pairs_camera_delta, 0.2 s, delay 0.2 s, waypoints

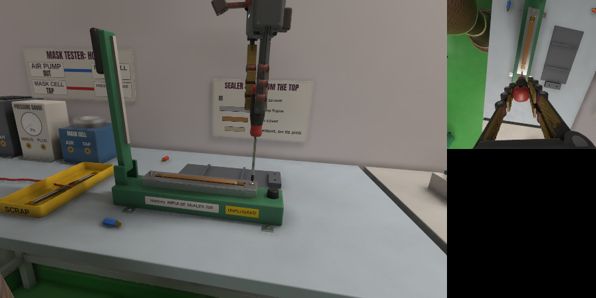R 68 -95 477, -2 96 29, -4 -29 96, 31. Base. Camera 296, 3 -96 -29

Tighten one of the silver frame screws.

position x=+0 y=-1 z=+3 rotation rx=+1.4 ry=-54.9 rz=-16.6 grip=-31 | base forward=+0 left=-1 turn_left=+0.0
